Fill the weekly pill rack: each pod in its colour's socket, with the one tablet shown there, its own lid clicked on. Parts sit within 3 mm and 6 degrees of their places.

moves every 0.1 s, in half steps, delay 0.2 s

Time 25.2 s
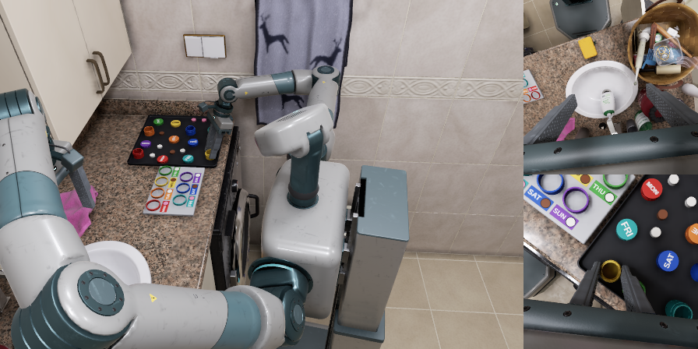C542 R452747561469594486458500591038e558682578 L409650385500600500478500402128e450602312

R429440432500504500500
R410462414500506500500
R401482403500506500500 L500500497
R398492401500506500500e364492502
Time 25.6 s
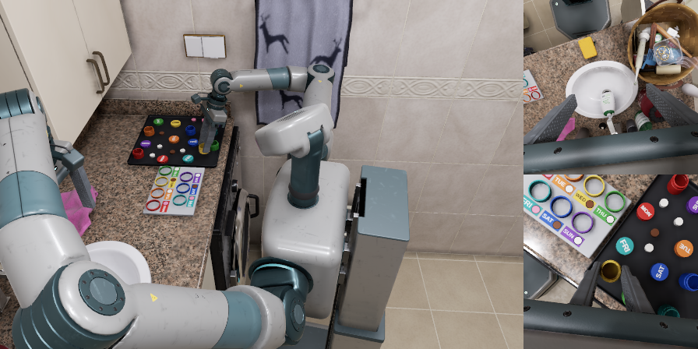C542 R446736555469594486459500591038e550681579 L410650384500600500478500402128e450602312

R398496401499506502500e362488495
R399496402500506503500
R410502411500506503500
R423508424
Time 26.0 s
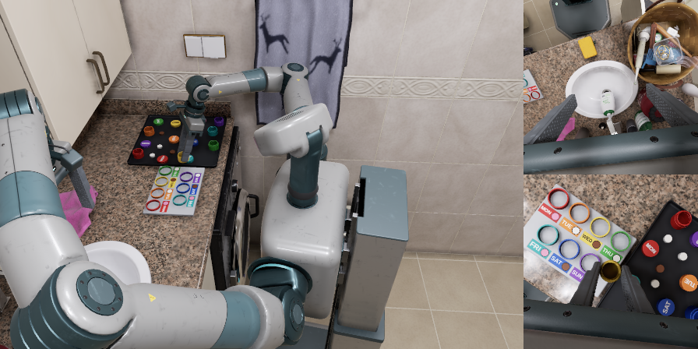C542 R428734539469594487462500593038e527680580 L409650385500600500478500402128e450602312

R445516444499504502500
R465520464
R484514482
hold
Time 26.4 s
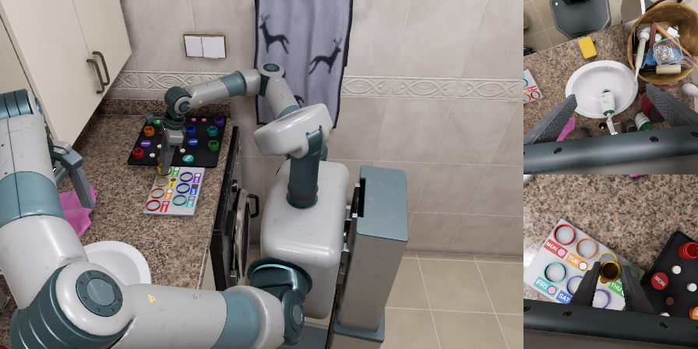C542 R414735526468594488465500594038e509679578 L409650384500600500478500402128e450602312

hold
hold
hold
R501514498
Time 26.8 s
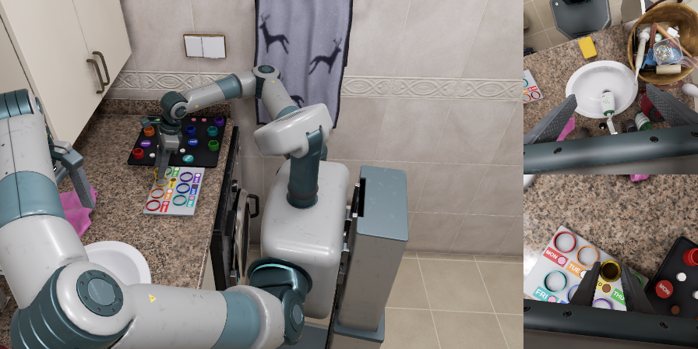C542 R412737524468594488466500594038e506680577 L409650384500600500478500402128e450602312

R501528498501500498500
R501534498
R501530498
R501526498
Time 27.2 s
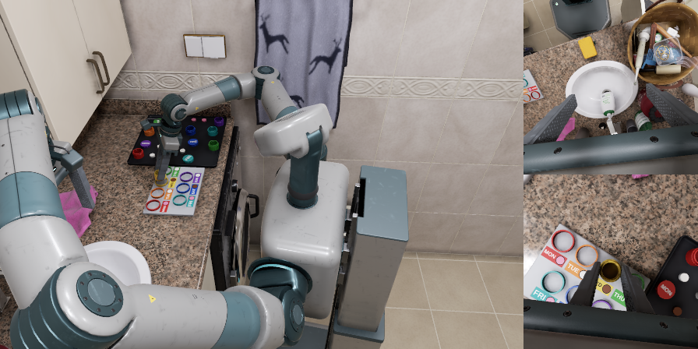C542 R412740524468594488466500594038e506681577 L409650384500600500478500402128e450602312

R503524497
hold
R501508498
R501502498
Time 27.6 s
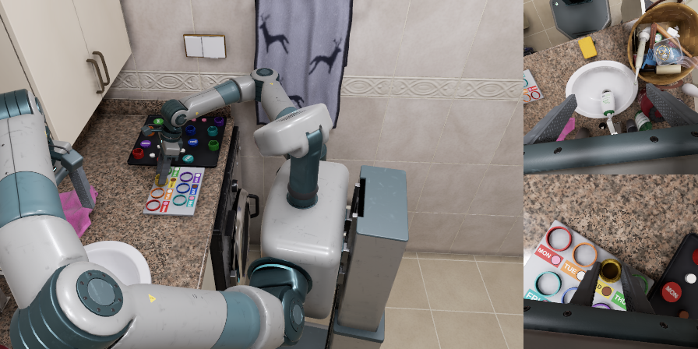C542 R412745524468594488466500594038e505683577 L409650384500600500478500402128e450602312

R501502498500500500500
hold
hold
R501502498500500500510
R501502498500500500509
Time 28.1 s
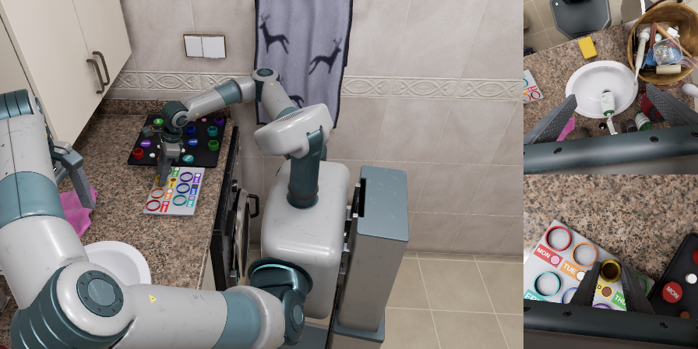C542 R412745524468594489466500594038e506683577 L409650384500600500478500402128e450602312

hold
hold
R501484498
R502466501
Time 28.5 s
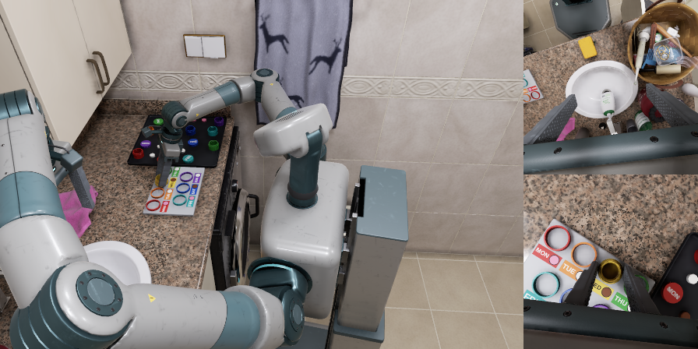C542 R412746524468594489466500594047e506683577 L409650385500600500478500402128e450602312

R494448516e498476499 Le495502503
R484440541
R470446571
R460462596
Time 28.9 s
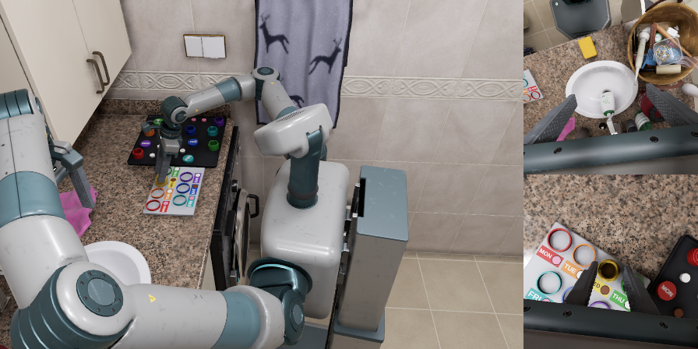C542 R411741526468594489466500594047e506682577 L409650384500600500478500402128e450602312

R454478610500500500503
R452490616
R451496617
R449500616
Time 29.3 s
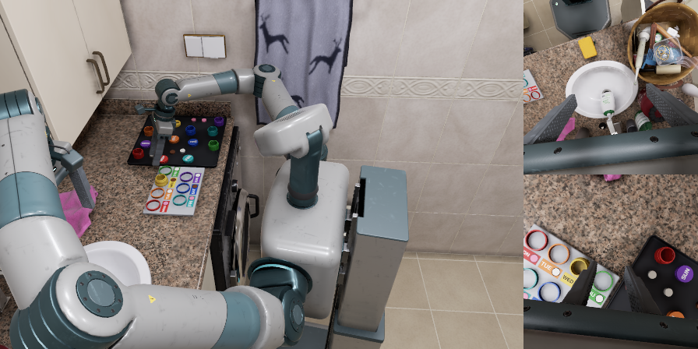C542 R405735542468594488466500594050e506679577 L409650384500600500478500402128e450602312

R446508603
R444520584
R450528555e451506483
R460528527
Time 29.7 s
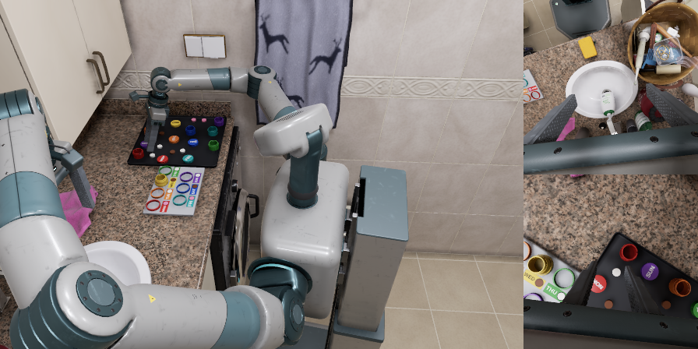C542 R396736561469594487465501594050e502680576 L409650385500600500478500402128e450602312

R474522507
R487512500
hold
hold
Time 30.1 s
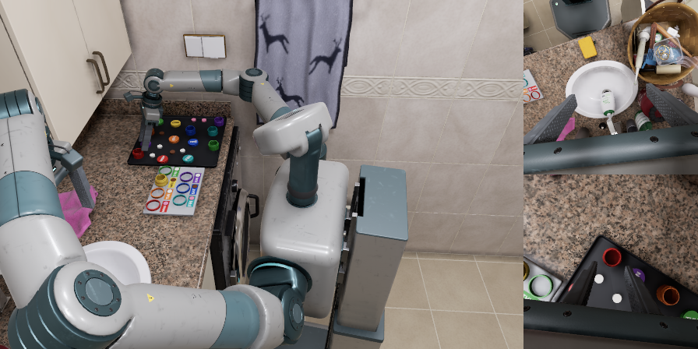C542 R389740566468594488466501594050e496681574 L409650385500600500478500402128e450602312

hold
R489510491
R477524487
R470534483
R472534487
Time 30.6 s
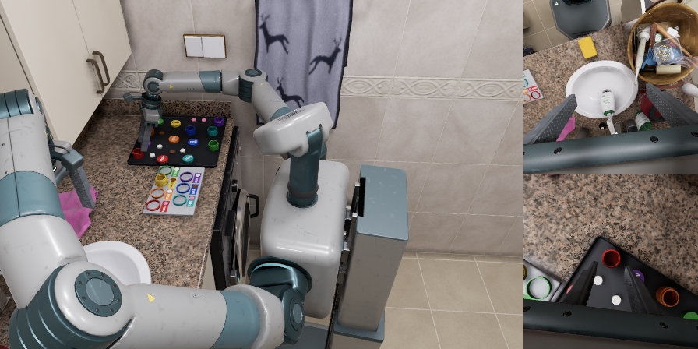C542 R388741566468594488466500594050e495682574 L409650385500600500478500402128e450602312

R480522489
hold
hold
R503498497502500501481
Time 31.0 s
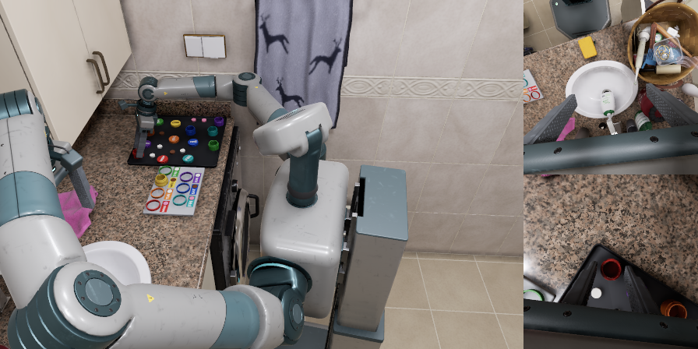C542 R383747564468594488466500594050e490684572 L409650385500600500478500402128e450602312

hold
hold
hold
hold
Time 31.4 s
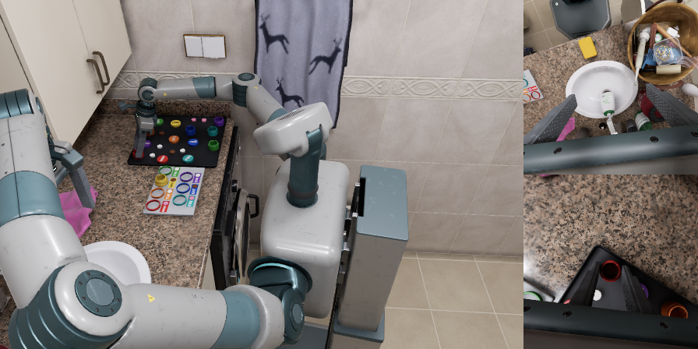C542 R383747564468594489466500594038e490684571 L409650385500600500478500402128e450602312

hold
R516482503500500500504
R532464505
R554438498
R569426479
R570434443498500499500
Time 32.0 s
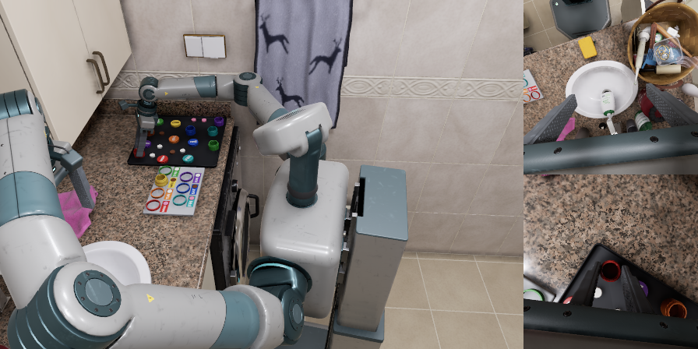C542 R385745564468594489466499594038e492683572 L409650385500600500478500402128e450602312

R563452407
R550474378
R539488364e498490499
R533496359e484490494
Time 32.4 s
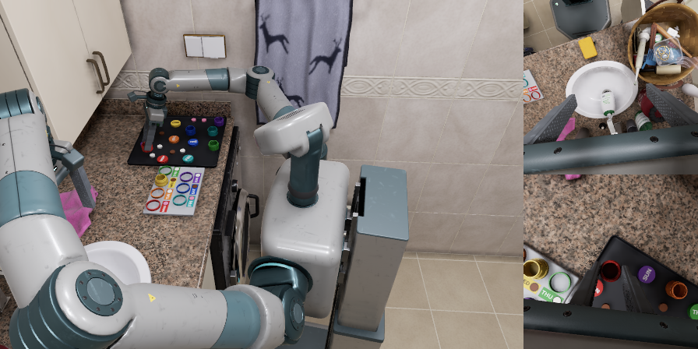C542 R396735557467594489466499594038e502680576 L410650385500600500478500402128e450602312

R531498358e474490491
R531498358
R533498359
R532500360
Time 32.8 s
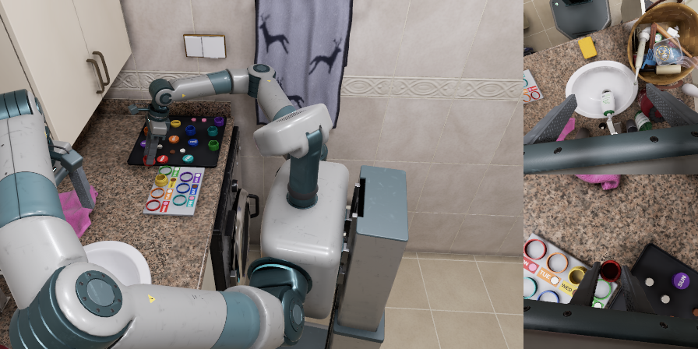C542 R401734535468594489466499594038e501678576 L409650384500600500478500402128e450603312

R530500362
R527504375
R525508394e443494474
R519516423
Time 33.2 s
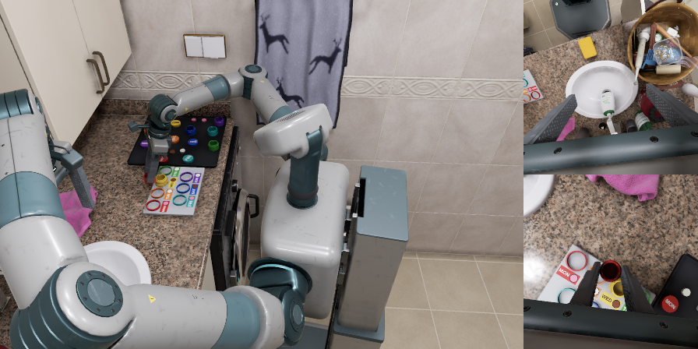C542 R406734511468594489466500594038e493678573 L409650384500600500478500402128e450602312

R513518449
R509514474
R505508488
R503502497
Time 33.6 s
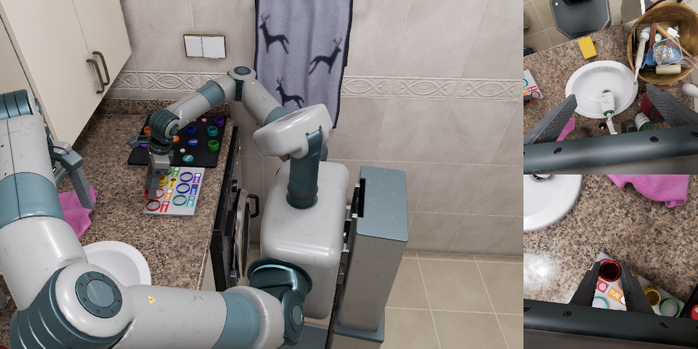C542 R410736496468594489466500594038e486677569 L409650384500600500478500402128e450603312

hold
hold
hold
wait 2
R502498501
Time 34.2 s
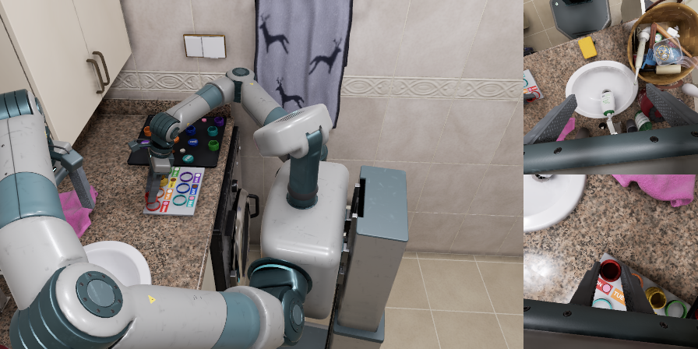C542 R410737495468594488466500594038e485678569 L409650384500600500478500402128e450603312

hold
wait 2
R501512498
R501526498
R503534497
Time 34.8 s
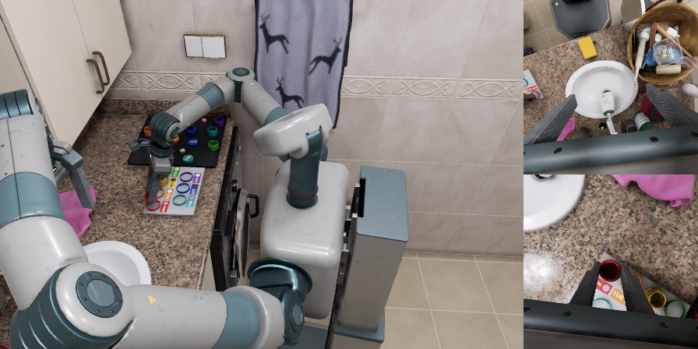C542 R410737495468594488466500594038e485678569 L409650384500600500478500402128e450603312

R504530498
R504526498
R503522500
R501516498
